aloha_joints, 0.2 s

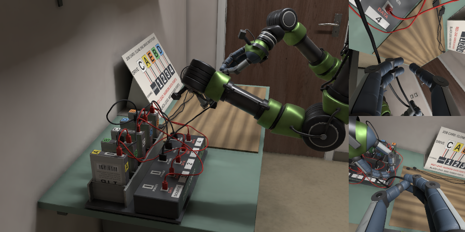R joints -21 -9 143 25 -88 82, 476 -60 288, 79 2 -61, 22 -94 24, 0, tips 0 -1 143, 12 2 146, -12 1 145. L joints -4 11 103 61 -75 154, 540 8 209, -11 -64 -76, 69 -60 40, 10, tips 0 14 145, 12 -15 147, -12 -12 146. Torso joints 719. Base. Camera 318 1142 690, 24 -87 -43, -96 -26 -2
[-0.065, 0.185, 1.798, 1.069, -1.316, 2.694, 0.08, 0.000, 0.014, 0.145, 0.012, -0.015, 0.147, -0.012, -0.012, 0.146, -0.364, -0.166, 2.498, 0.434, -1.528, 1.438, 0.00, 0.000, -0.001, 0.143, 0.012, 0.002, 0.146, -0.012, 0.001, 0.145, 0.719, 0.000, 0.000, 0.000]

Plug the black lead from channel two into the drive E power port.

[-0.061, 0.187, 1.802, 1.069, -1.322, 2.698, 0.08, 0.000, 0.013, 0.145, 0.012, -0.015, 0.146, -0.012, -0.012, 0.146, -0.364, -0.166, 2.498, 0.434, -1.528, 1.438, 0.00, 0.000, 0.032, 0.116, 0.012, -0.029, 0.125, -0.012, -0.028, 0.126, 0.719, 0.000, 0.000, 0.000]
